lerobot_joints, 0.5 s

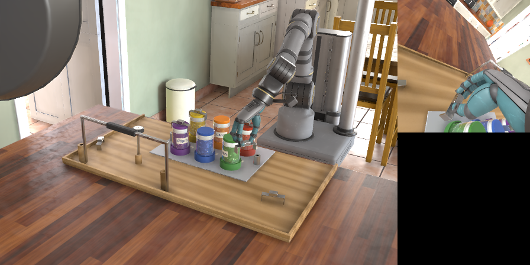R joints -14 5 -5 105 -33 47 61, 510 7 144, 0 0 -100, 83 -56 0, 18, tips 13 24 104, 20 55 105, 5 55 105. Torso joints 534. Base. Camera 1581 474 705, -78 -46 -42, -51 86 2
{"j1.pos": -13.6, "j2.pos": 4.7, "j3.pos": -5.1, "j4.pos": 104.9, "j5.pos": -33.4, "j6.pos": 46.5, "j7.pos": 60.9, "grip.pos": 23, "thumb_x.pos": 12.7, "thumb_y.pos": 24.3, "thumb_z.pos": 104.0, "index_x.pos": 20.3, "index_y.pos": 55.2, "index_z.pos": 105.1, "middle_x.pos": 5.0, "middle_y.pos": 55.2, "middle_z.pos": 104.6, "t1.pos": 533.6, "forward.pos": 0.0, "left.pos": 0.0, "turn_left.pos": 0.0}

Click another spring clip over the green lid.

{"j1.pos": -15.2, "j2.pos": 5.1, "j3.pos": -6.2, "j4.pos": 102.3, "j5.pos": -38.6, "j6.pos": 63.5, "j7.pos": 83.9, "grip.pos": 5, "thumb_x.pos": 13.9, "thumb_y.pos": 39.4, "thumb_z.pos": 99.4, "index_x.pos": 19.3, "index_y.pos": 47.8, "index_z.pos": 103.1, "middle_x.pos": 4.6, "middle_y.pos": 48.5, "middle_z.pos": 102.2, "t1.pos": 533.6, "forward.pos": 0.0, "left.pos": 0.1, "turn_left.pos": 0.0}
